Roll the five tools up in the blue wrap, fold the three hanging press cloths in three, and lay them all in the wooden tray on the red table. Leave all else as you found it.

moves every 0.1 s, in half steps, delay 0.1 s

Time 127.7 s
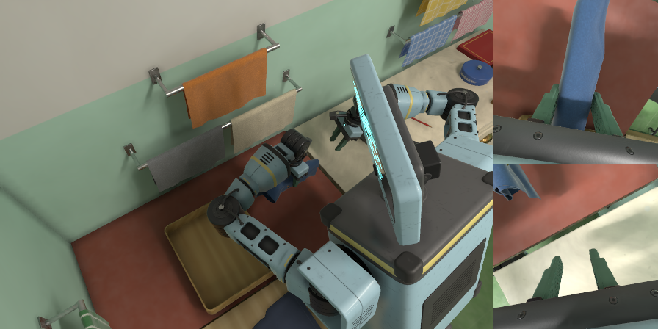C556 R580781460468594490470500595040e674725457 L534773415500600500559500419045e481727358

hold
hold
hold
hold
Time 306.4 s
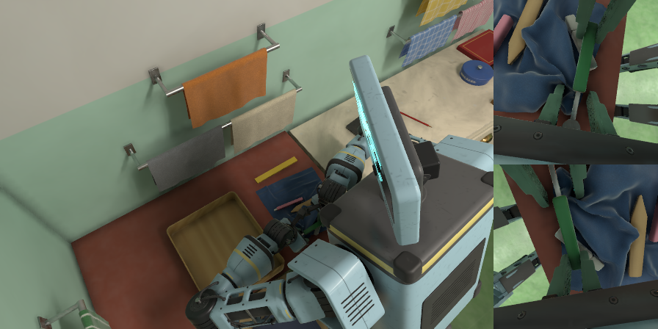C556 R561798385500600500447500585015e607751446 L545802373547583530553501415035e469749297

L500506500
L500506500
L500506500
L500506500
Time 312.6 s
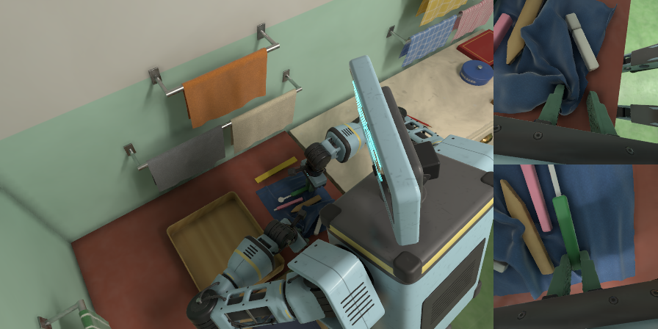C556 R555802424500600500459500591015e624745456 L545803374547583531553501415035e470750298

R500506500
R500506500
R500506500
R500506500
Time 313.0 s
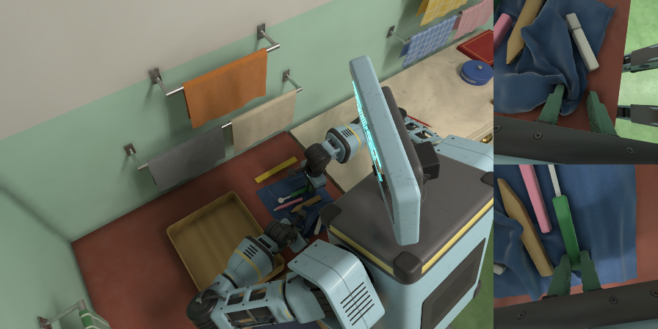C556 R555803424500600500459499591015e624745456 L545803374547583531553501415035e470750298

R500504500
hold
hold
R500500500498500498510 L500502500496500498500
R500500500498500498513 L500498500496500498497
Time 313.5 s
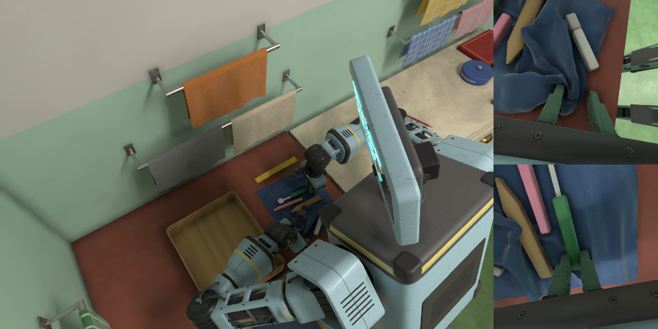C556 R555804424500600500459500591015e624746456 L545803374547583530553501415035e469750298

R500494500 L498486500
R500484500500500500504 L494474503498500498495
R500468498 L491464509
R504458496500500500503 L489460517500500500495
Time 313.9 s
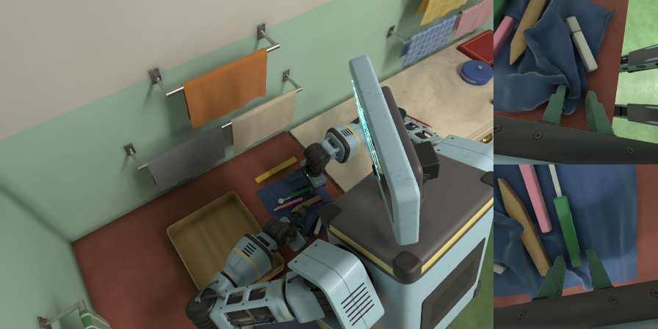C556 R555802424501600499459501591032e624744456 L544799374548583529553499415030e468748299

R513466485500496500500e501482508 L490466527
R521482470500490500503e502490504 L491476535500502500495
R525492462500488500500e502500500 L491482541
R525498462500490500500 L496488545500500500495
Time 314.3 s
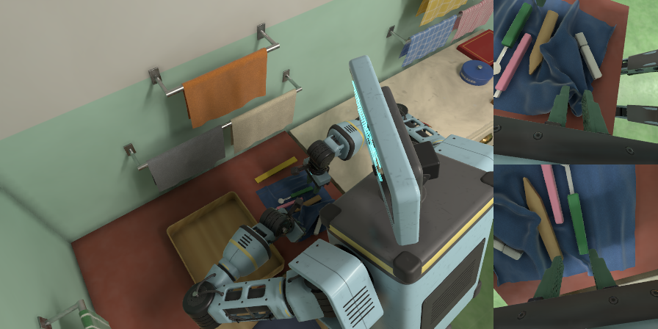C556 R558795419500600500455500589038e624742457 L542792381547583529553499415020e467746305

R520508470 L498500546
R510516481500498500500 L498506544500500500497
R505520490 L497508534
R501518494 L498508524
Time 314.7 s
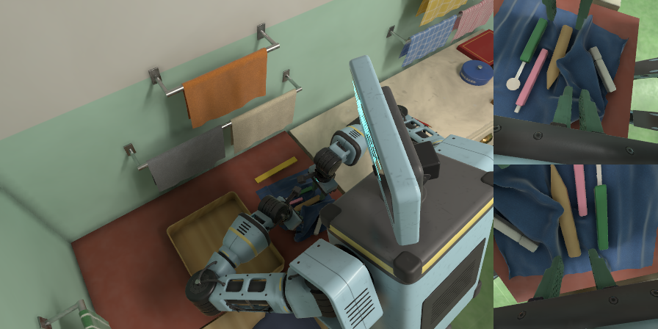C556 R561797413500600500452500588038e625744456 L541792390547583528553499415012e469748313

R500510498 L501506512
hold
hold
hold
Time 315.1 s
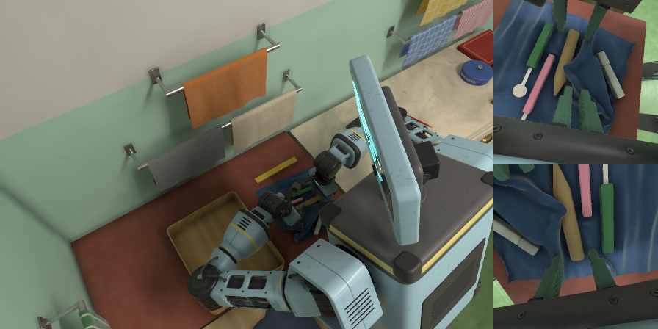C556 R561799413500600500452500588038e625745456 L541793393547583528553499415012e469748314

R500504502 L502504504502498498500
R500508502500500500497 L506508505
R502510500 L511512507504500496500
R502510500 L513514511504500496500
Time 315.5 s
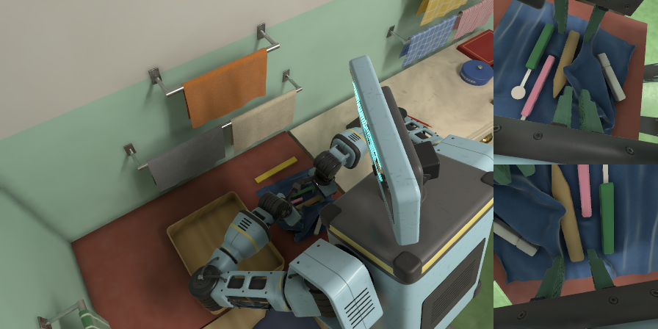C556 R561800413500600500452500588035e625745456 L543794393548582530553499415012e469749314

R500512500 L515516509
R500512500 L513516507502500498500
R500512500 L511518507
R500510500 L511518507e505506510
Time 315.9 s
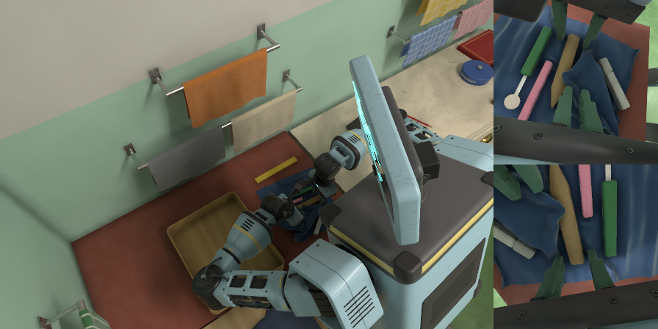C556 R562803413500600500452500588035e625747456 L545798395550581531553499415012e471752315

R500508500 L508516505
R500506500500498500497 L504510504
L502506500
L500502500
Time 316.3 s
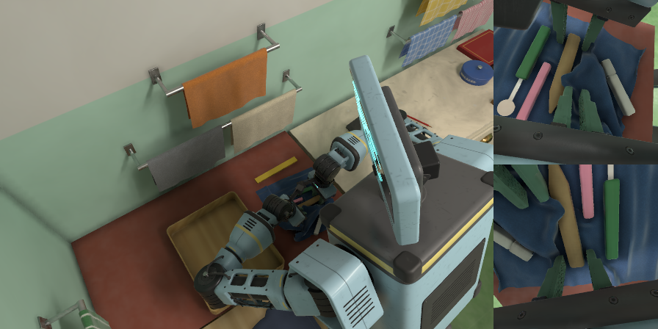C556 R562804413500600500451500587032e626747455 L547801396550581531553500415012e472754317

hold
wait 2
R500500500500502500503
hold
hold
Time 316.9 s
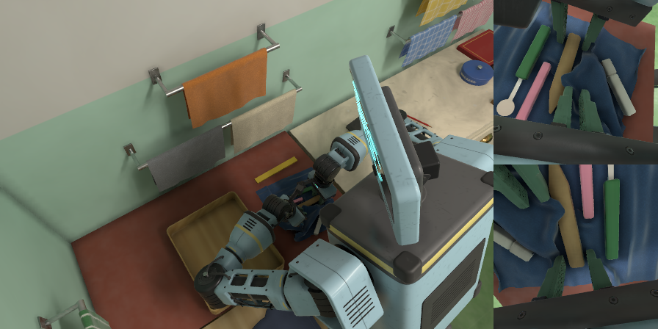C556 R562804413500600500452500588035e626747455 L547801396550581531553500415012e472754317

R500500500500498500490
R500500500500498500490
R500500500500500500490
R500500500500500500490
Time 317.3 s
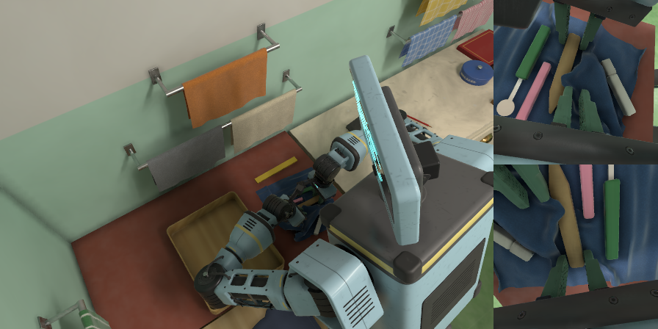C556 R562804413500600500451500587022e626747455 L547801396550581531553500415012e472754317

hold
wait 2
R500500500500500500490
hold
hold
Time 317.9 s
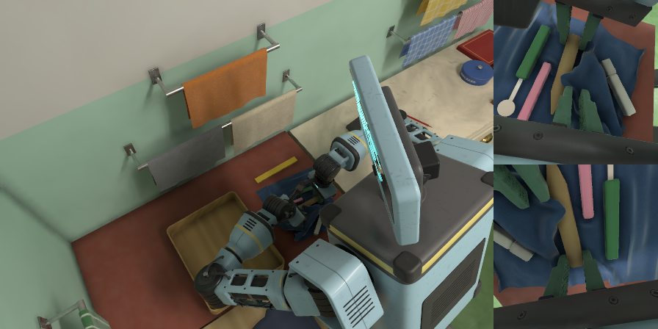C556 R562804413500600500451500587021e626747455 L547801396550581531553500415012e472754317

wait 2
L500502500
L500504500
L500506500
L500508500
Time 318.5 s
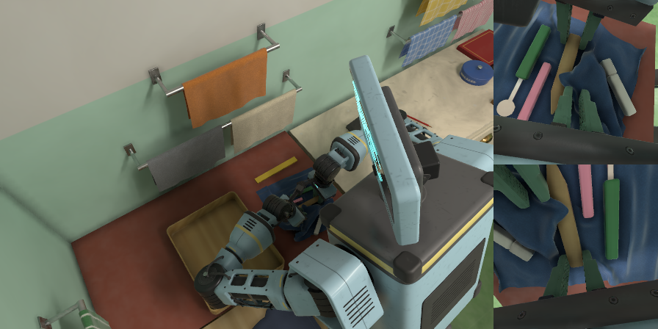C556 R562804413500600500451500587021e626747455 L547801396550580531553500415012e472754317

R500500500 L500500500
hold
hold
hold
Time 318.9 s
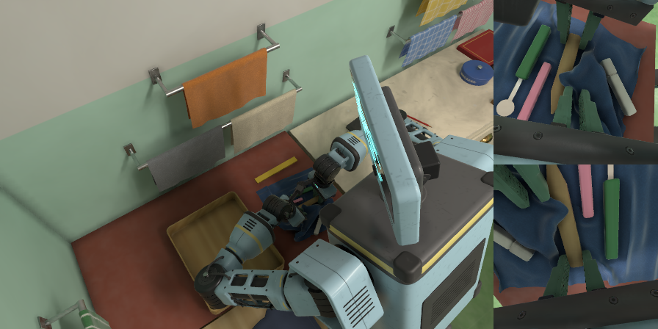C556 R562804413500600500451500587021e626747455 L547801396550581531553500415012e472754317

hold
hold
hold
L502502500
L502504502
L504506502
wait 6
R502500502
R504500504
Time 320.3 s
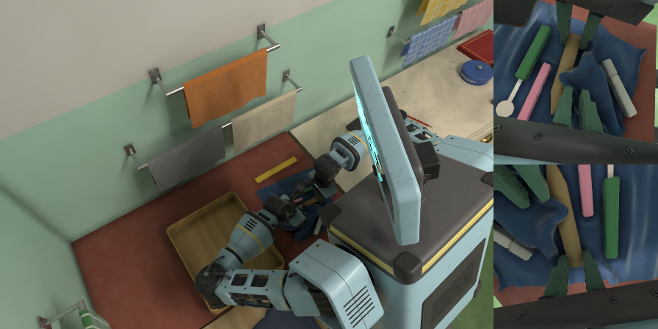C556 R562804413501600500451500587021e626747455 L547801397550580532553500415012e473754317

R508500505
R510500505
R513500507 L498508498
R513498509
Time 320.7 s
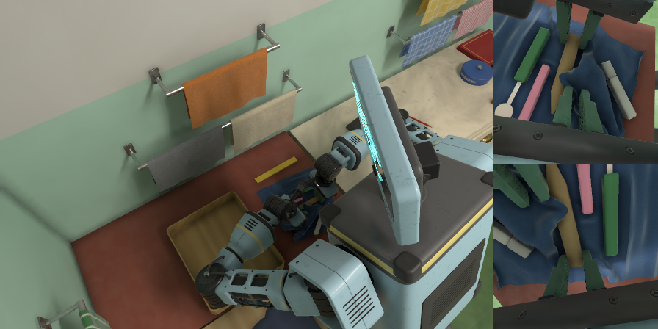C556 R563804414500600500451500587021e627747456 L548801397551580532553500415012e473754317

R515498509 L496510498
R515500509
R511500507
R511500507 L500502502
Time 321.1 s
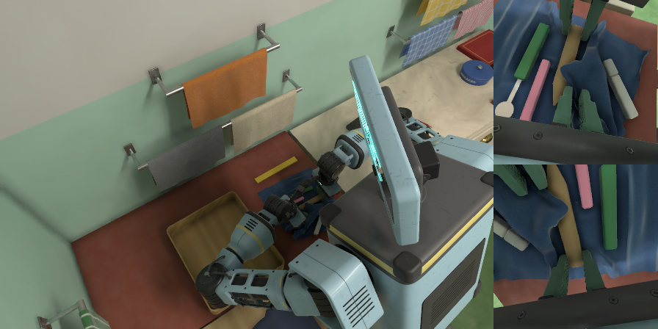C556 R566804415500600500451500587021e630747456 L548803397551580531553500415012e473755317

R511500507 L502504502
R510500505
R510498505 L500502502
R508498505 L502504502
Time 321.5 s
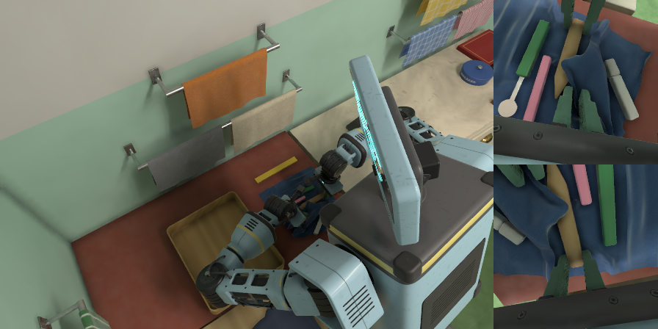C556 R568804417500600500451500587021e633746457 L548803397550580531553499415012e473755318

R508498505
R510498505
R511498507 L500506500
R511498507
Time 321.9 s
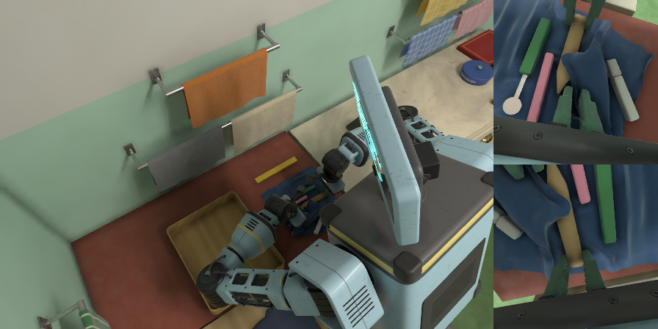C556 R570803418500600500451500587021e635745458 L548803397551580532553500415012e474755318

R508498505 L502506500
R508498505
R511498507
R511496507 L500508500
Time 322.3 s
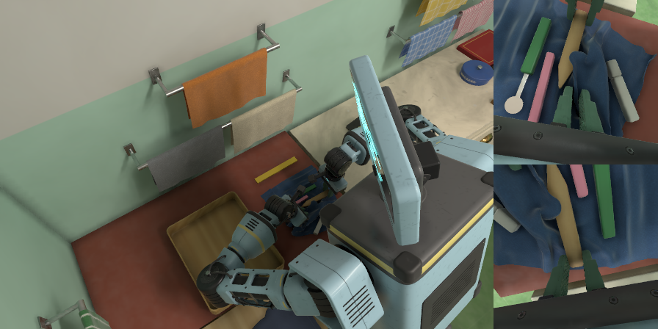C556 R572803419500600500451500587021e639744458 L549803398551580532553500415012e474756318

R509496507
R509498507
R509498507
R508496505
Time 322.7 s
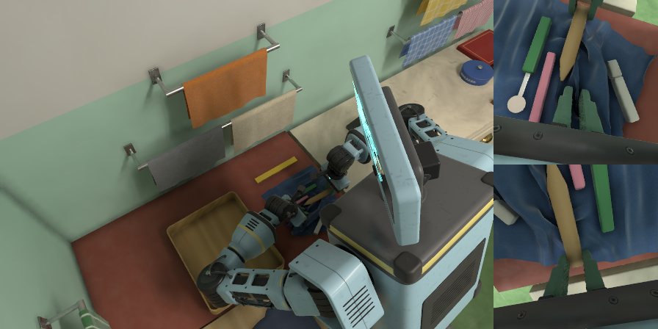C556 R574802421500600500451500587021e641744459 L549803398551580532553500415012e474756318

R508496505
R506498503
hold
R500500502
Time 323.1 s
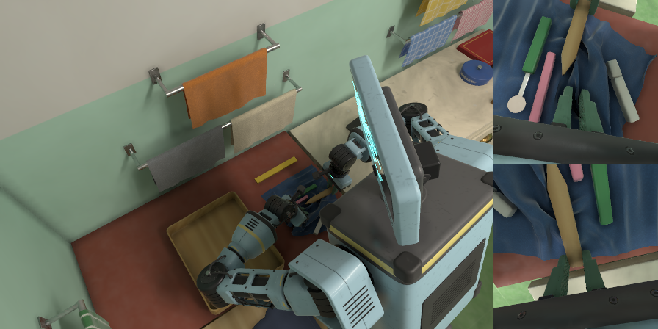C556 R576802421500600500451500587021e642743459 L549803398551580532553500415012e474756318

hold
hold
R502498502
R504498504
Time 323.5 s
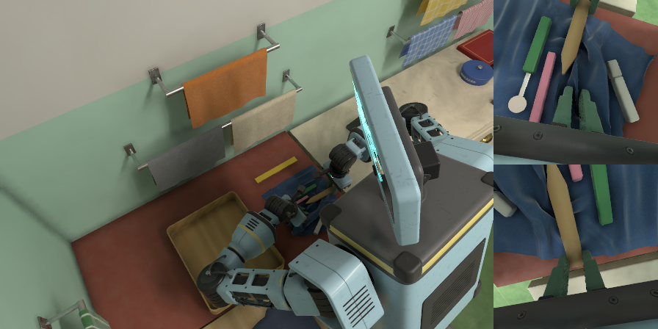C556 R576801422500600500451500587021e643743459 L549803398551580532553500415012e474756318

R506498505
R507496507
R507496507
R506498505
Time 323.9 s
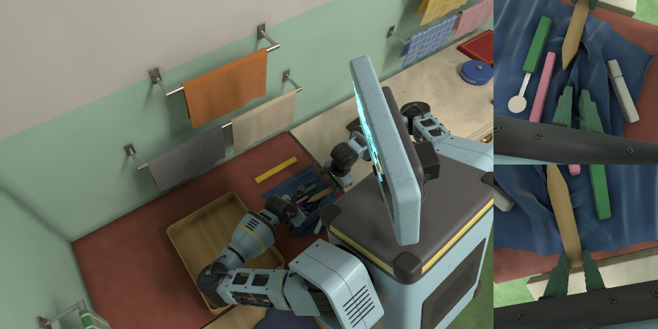C556 R578801423500600500451500587021e645742459 L549803398551580532553500415012e474756318

R508498505
R509496507
R507496507
R507498507
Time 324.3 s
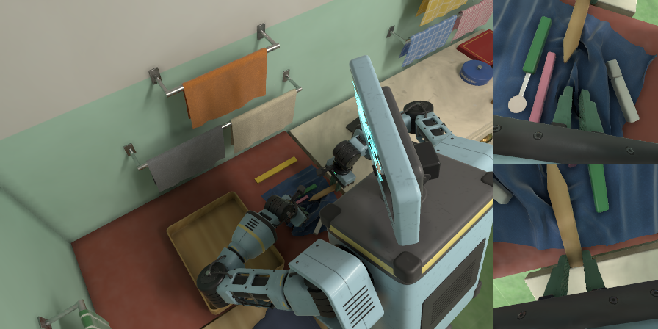C556 R579800424500600500451500587021e647741459 L549803398551580532553500415012e474756318

R509498507
R509498507
R506498505
R506496505
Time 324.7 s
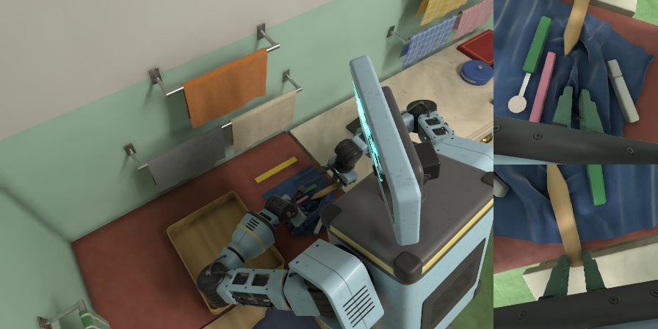C556 R581800425500600500451500587021e649741460 L549803398551580532553500415012e474756318

R507496507
R509498507
R508498505
R506498505
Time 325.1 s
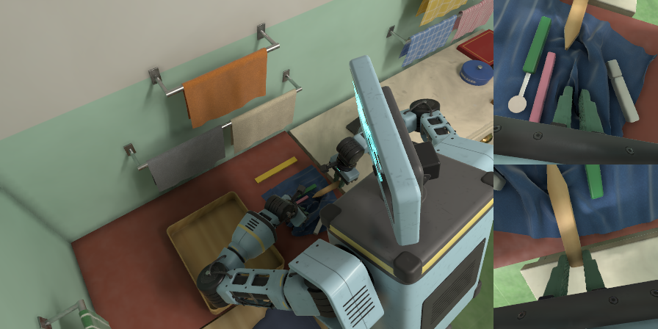C556 R583799427500600500451500587021e651740460 L549803398551580532553500415012e474756318

R506498505
R504498504
hold
hold
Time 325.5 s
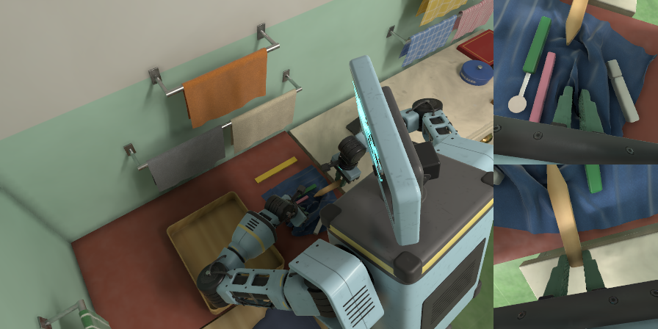C556 R584798428500600500451500587021e653739460 L549803398551580532553500415012e474756318

L500506498498500502503
L496494496
L490478495498500502503
L481460494498500504500
L475452492497500506504
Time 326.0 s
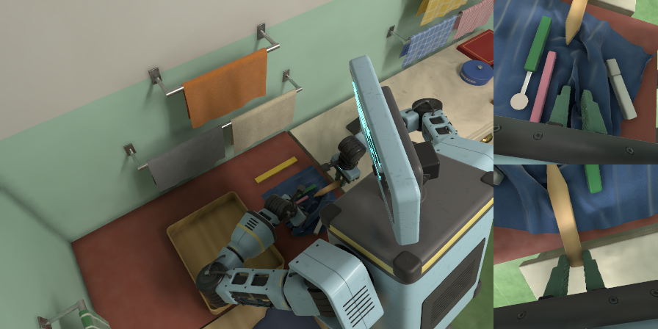C556 R584799428500600500451500587021e653739460 L548801397550581531553500415017e473754318

L468448497493504511500
L460448501489506515504
L454454506488508519500
L453464512488510519500
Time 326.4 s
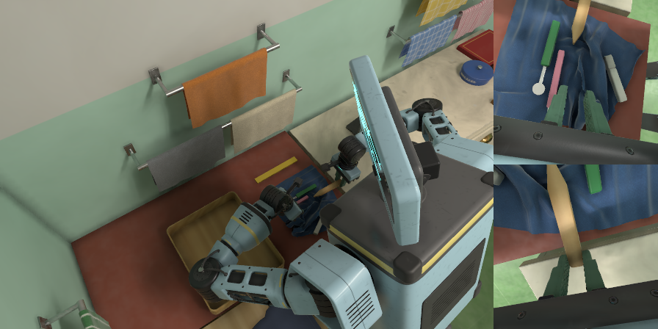C556 R584798428500600500451500587021e653739460 L540790396543586526552500414025e469746320

L453476518488510519500
L454484522490512519500
L462492523493510515500
L473496518495508508503
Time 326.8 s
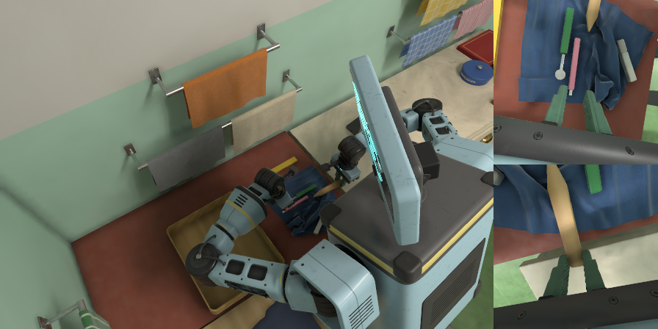C556 R584798428500600500451500587021e653739460 L530784400531594516545500410025e468739328

L487500509
L496500504500502502500
L500500500500500502500
L500500500
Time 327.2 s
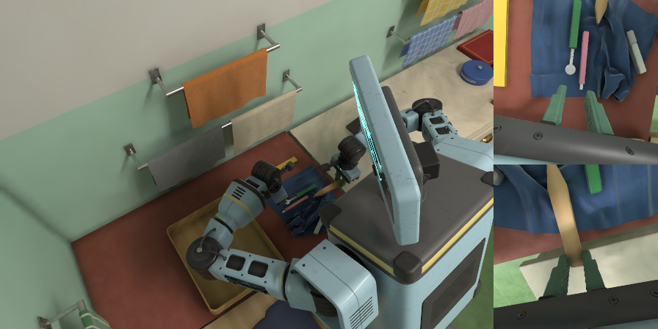C556 R584798428500600500451500587021e653739460 L526784403528595512541500409028e468737331

hold
hold
hold
L504508498497496506500
L510518495493492515497
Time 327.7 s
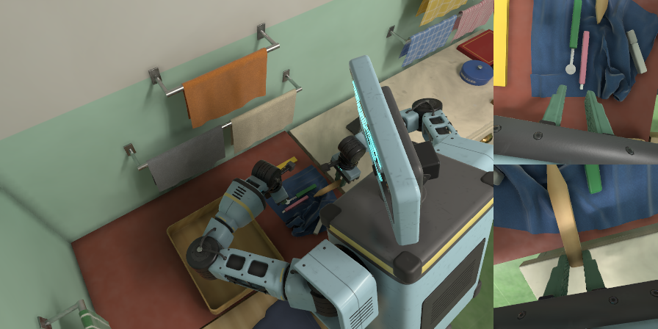C556 R584798428500600500451500587021e653739460 L526784402527596512542500409028e468737331

L514526495490490519500e513496535
L513532493488488521496
L511534493490488521500
L512536495490490519500
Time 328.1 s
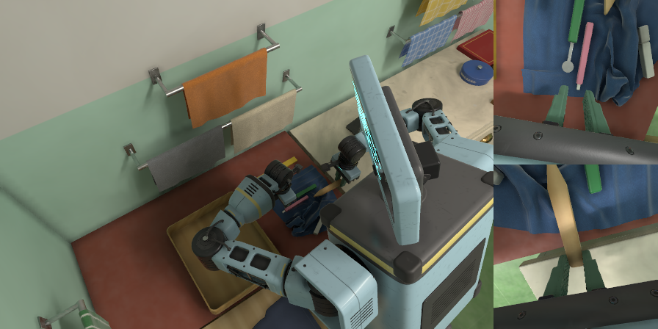C556 R584798428500600500451500587021e653739460 L529790401512599506549500413024e471737338

L510538495491494515500
L508538497493496513500
L504538498
L502536500498500502500
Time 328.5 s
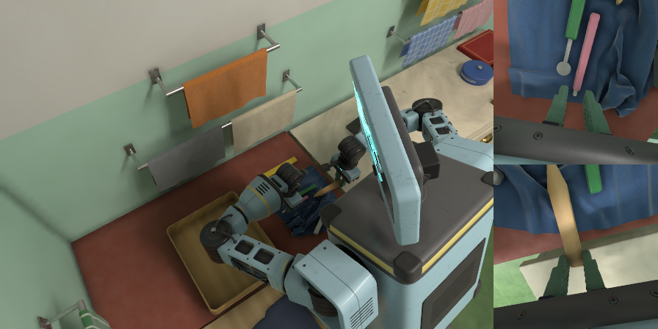C556 R584799428500600500451500587021e653739460 L531800400500600501553500415024e476741344

L500530500
L500520500
L500510498500500500500
hold
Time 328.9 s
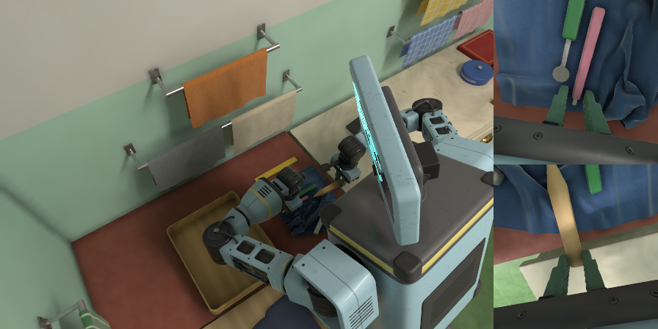C556 R584798428500600500451500587021e653739460 L531804400500600500553500415024e477743344

L500500500
hold
L500500502500500500484
hold
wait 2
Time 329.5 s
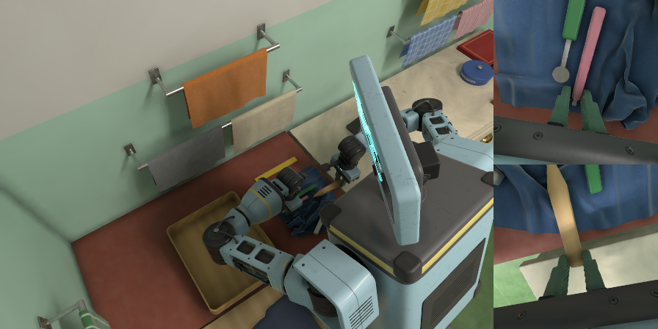C556 R584799428500600500451500587021e653739460 L531804400500600500553500415012e477743344

hold
L500500500500500500496
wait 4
R498492502 L504492502
R498484504 L508486503
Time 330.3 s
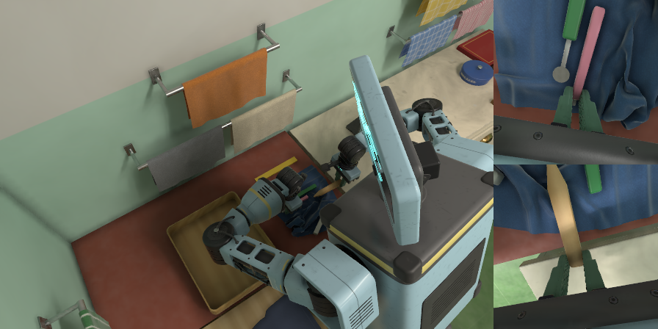C556 R584798428500600500451500587021e653739460 L531804400500600500553500415011e477743344

R499480506 L515488507
R497480506500498500500 L521494510
R495480506500494500500 L523498516
R495482506500494500500 L526500518
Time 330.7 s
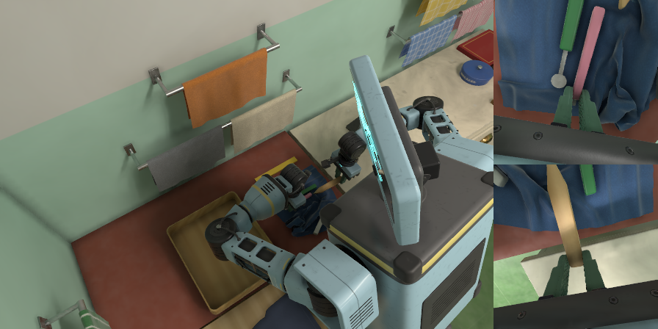C556 R583793429500600500449500586021e653736461 L535802403500600500553500415011e480742348

R495484508500496500500 L525502516
R495484508502496500500 L523504514
R497488506 L515510509
R496492504500500500500e498488504 L508512505
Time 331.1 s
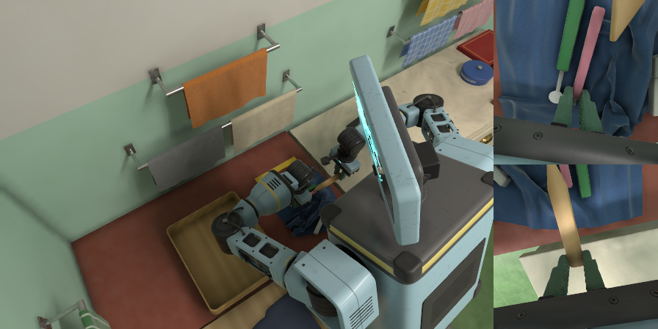C556 R582790431500600501447500585021e652735461 L540803406500600500553500415011e483744352

L504508502
hold
L500500500
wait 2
L500500502500500500510
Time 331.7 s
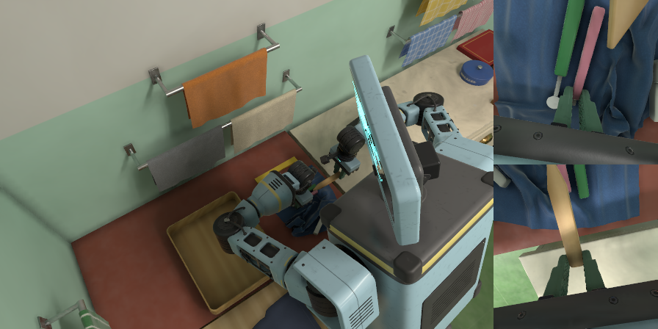C556 R582790431500600500447500585021e652733462 L541804406500600500553500415011e484744352

L500498502500500500509
L500484500
L500468498
L500458496500498500500
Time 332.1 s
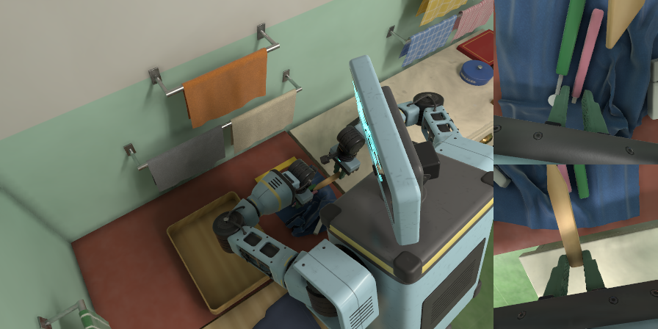C556 R582790431500600500447500585021e652733462 L541800406500600500553500415020e483742353

L501456492500494498505
L508456481503488494500
L515462467507480491505
R500500500 L520468458509472491500
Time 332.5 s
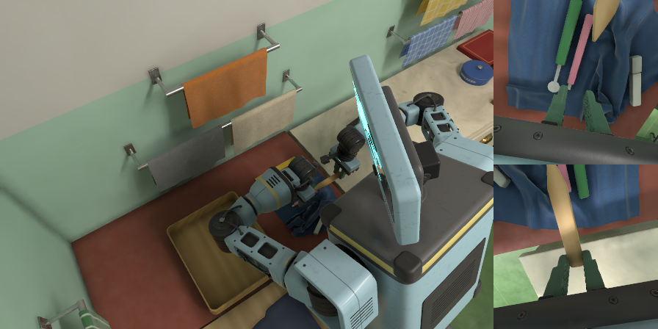C556 R582790431500600500447500585021e652733462 L542791402504600504561500421027e480740350

L524474454509468491500
L526482456507470491500
L526492456503472494500
L526498458500474498500
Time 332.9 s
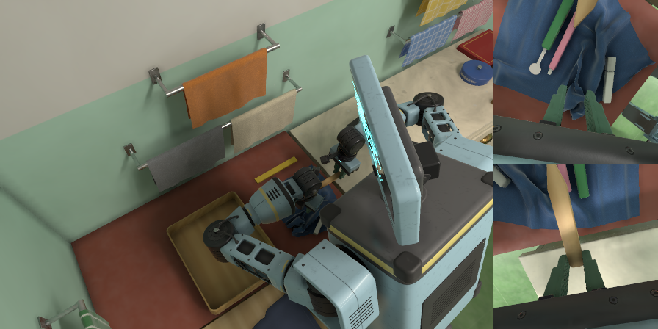C556 R582790431500600500447500585021e652733462 L548787392509599511578500437027e478743345

L529500459500476500503
L533504461500478500500
L533506463500478502500
L527506470498482502500
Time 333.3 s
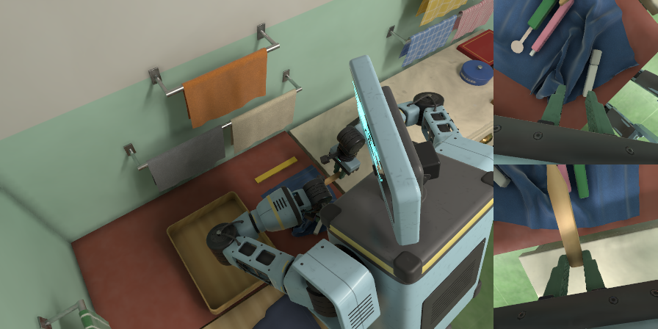C556 R582790431500600500447500585021e652733462 L554787384507599512587500450030e480747345

L520504478498490500500
L509502489500496500500
hold
L500500500
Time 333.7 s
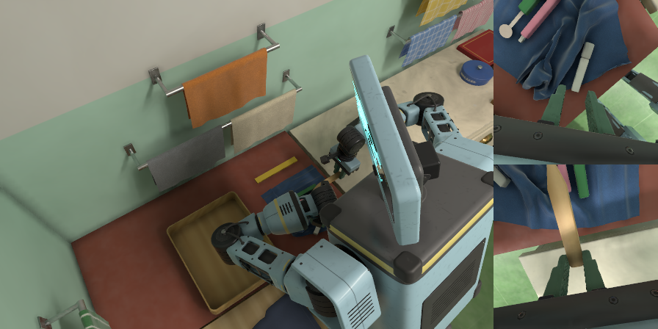C556 R582790431500600500447500585021e652733462 L557788380506599513590500457030e483750346

hold
L500502500
L502508498496502502500
L502514496490506503497
L504520496486508505500e508494517
L504526496487510507500e508486523
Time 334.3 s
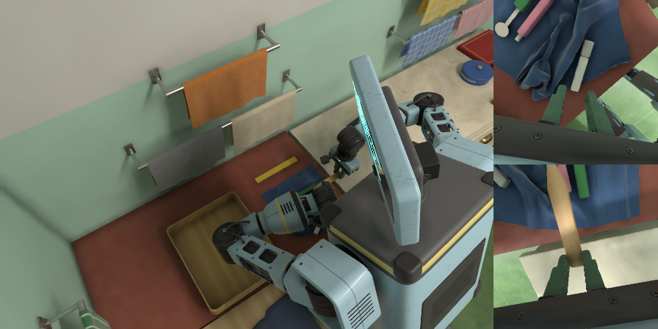C556 R582790431500600500447500585021e652733462 L557789379505599509589500454027e484750347

L504528496488508505500e508492517
L502528498492506505500
L500530498496504502500
L500530498498502500497
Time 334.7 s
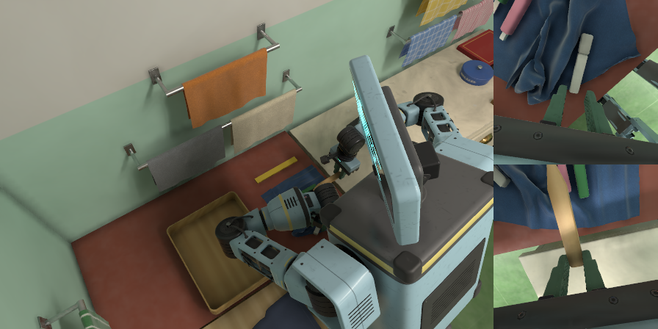C556 R582790431500600500447500585021e652734462 L558796379500600500586500449027e485749351

L500530498500500500497
L500528498
L500522500
L500516500
